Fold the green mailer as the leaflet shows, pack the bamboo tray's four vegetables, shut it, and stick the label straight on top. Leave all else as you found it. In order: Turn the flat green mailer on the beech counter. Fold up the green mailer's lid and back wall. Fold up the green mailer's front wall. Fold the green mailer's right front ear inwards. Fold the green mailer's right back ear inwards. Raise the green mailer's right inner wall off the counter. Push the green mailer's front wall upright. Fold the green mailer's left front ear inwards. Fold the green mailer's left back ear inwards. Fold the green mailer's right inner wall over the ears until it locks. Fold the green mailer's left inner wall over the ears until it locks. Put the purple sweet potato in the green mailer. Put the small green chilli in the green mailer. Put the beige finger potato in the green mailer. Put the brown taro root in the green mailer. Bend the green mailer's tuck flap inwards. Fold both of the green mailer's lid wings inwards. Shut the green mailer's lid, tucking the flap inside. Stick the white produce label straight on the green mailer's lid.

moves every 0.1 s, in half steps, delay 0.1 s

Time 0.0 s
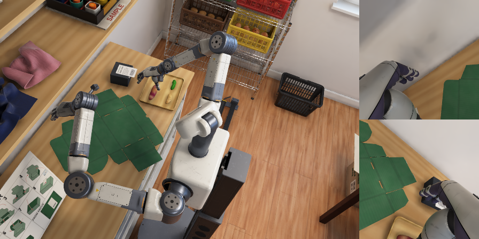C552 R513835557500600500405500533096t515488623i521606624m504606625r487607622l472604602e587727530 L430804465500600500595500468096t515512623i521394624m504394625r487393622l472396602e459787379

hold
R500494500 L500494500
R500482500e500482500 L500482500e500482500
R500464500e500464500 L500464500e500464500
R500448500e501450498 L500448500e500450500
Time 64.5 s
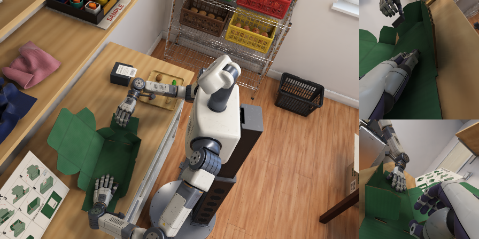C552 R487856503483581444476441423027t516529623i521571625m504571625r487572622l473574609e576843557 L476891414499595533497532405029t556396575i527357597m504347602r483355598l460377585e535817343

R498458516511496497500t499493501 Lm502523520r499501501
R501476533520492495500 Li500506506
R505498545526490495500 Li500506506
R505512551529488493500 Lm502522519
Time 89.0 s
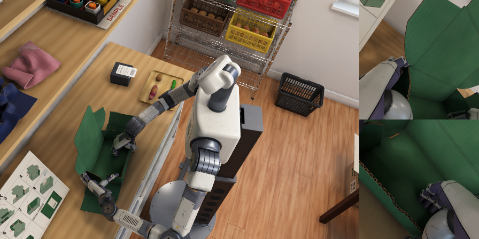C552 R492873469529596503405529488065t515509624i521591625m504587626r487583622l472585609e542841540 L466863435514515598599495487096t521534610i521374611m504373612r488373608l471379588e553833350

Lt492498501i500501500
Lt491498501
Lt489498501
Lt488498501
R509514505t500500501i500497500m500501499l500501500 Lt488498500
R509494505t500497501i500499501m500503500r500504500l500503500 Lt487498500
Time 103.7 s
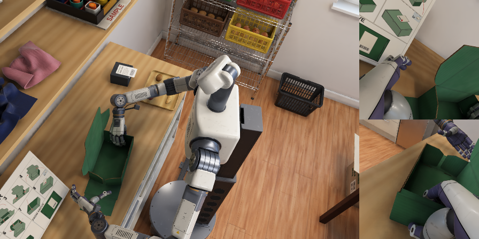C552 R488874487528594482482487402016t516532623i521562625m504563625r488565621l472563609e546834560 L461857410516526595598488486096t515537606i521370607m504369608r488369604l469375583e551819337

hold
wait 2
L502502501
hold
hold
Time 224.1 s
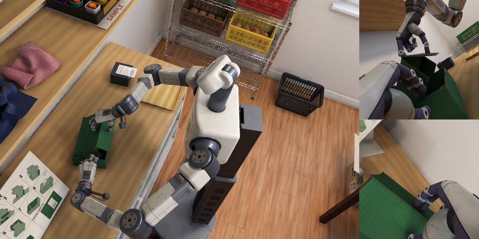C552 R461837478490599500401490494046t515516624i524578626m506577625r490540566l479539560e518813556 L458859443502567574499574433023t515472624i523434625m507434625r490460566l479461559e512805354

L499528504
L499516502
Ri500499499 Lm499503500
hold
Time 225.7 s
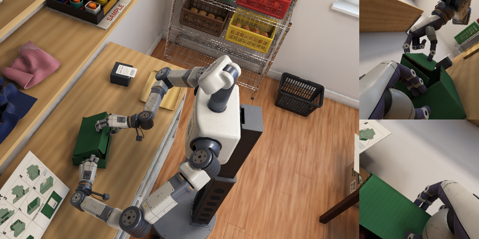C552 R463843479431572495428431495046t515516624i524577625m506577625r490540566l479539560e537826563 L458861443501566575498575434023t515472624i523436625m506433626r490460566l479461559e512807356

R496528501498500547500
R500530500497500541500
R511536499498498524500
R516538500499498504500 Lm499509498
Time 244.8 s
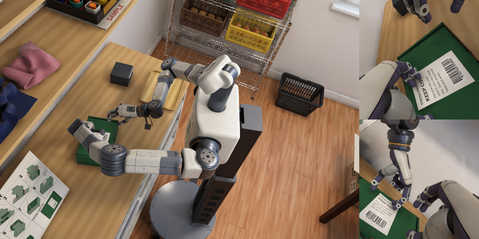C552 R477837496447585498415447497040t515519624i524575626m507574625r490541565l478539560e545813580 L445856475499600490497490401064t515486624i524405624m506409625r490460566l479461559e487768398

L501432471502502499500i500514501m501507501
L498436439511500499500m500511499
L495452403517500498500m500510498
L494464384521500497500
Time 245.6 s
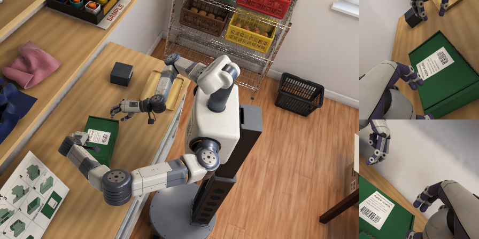C552 R478836498448585498415448497040t515519624i524575626m507574626r490540566l478539560e546812581 L445838445500600509496509400051t515486624i524420626m507420625r490460566l479461559e497766362

L496486422515500498500
L499494458
L499498487
hold
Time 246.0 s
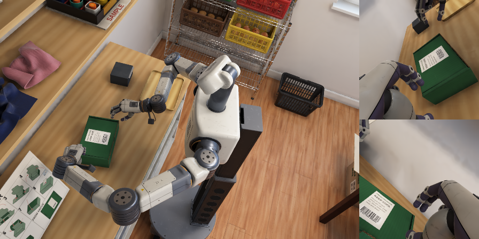C552 R478836498448585498415448497040t515519624i524575626m507574626r490540566l478539560e546812581 L444836432501598518496518402050t515486624i524420626m507420625r490460566l479461559e502768355

hold
hold
hold
hold
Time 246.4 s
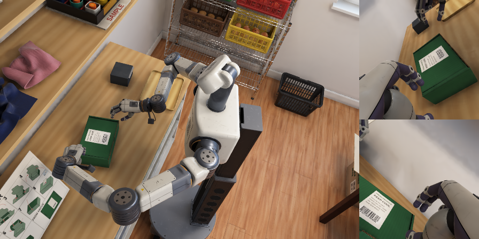C552 R478836498448585498415448497040t515519624i524575626m507574626r490540566l478539560e546812581 L444836432501599517496517402050t515486624i524420626m507420625r490460566l479461559e502768355

hold
hold
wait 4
L498502499
hold
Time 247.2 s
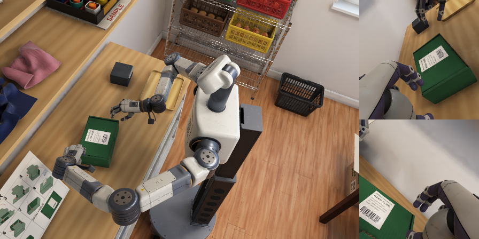C552 R478836498448585498415448497040t515519624i524575626m507574626r490540566l478539560e546812581 L444836432501599517496517402050t515486624i524420626m507420625r490460566l479461559e502768355

hold
hold
hold
hold
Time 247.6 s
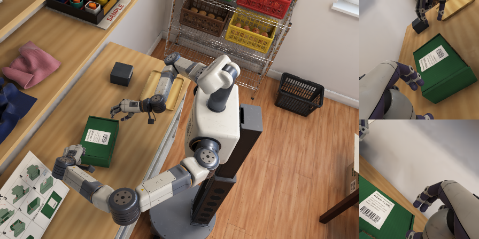C552 R478836498448585498415448497040t515519624i524575626m507574626r490540566l478539560e546812581 L444836432501599517496517402050t515486624i524420626m507420625r490460566l479461559e502768355

hold
hold
hold
hold
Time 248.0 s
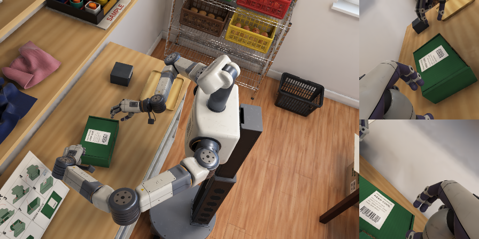C552 R478836498448585498415448497040t515519624i524575626m507574626r490540566l478539560e546812581 L444836432501599517496517402050t515486624i524420626m507420625r490460566l479461559e502768355

done
